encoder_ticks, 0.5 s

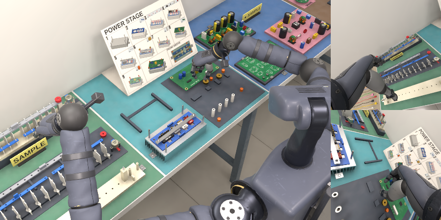R joints 72 49 -66 83 82 -62 -10, 638 -247 111, 1 -2 -100, 77 64 0, 11, tips 15 28 124, 15 66 126, 7 43 74, -10 40 66, -22 39 60. L joints 98 67 -59 93 74 -97 30, 539 420 353, 0 0 -100, -99 -17 0, 96, tips 15 12 123, 21 -106 124, 4 -106 125, -13 -107 122, -28 -104 102. Torso joints 628. Base. Camera -208 688 1333, 49 -44 -75, -65 -76 1
2869,2608,1298,2998,2982,1341,1934,11,15,28,124,15,66,126,7,43,74,-10,40,66,-22,39,60,3165,2808,1374,3111,2890,944,2394,96,15,12,123,21,-106,124,4,-106,125,-13,-107,122,-28,-104,102,628,0,0,2048

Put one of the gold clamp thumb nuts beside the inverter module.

2849,2531,1334,2665,3168,1276,1456,12,15,28,124,15,65,126,6,44,74,-10,40,66,-21,39,60,3164,2809,1374,3112,2890,944,2394,96,15,12,123,21,-106,124,4,-106,125,-13,-107,122,-28,-104,102,628,0,0,2048
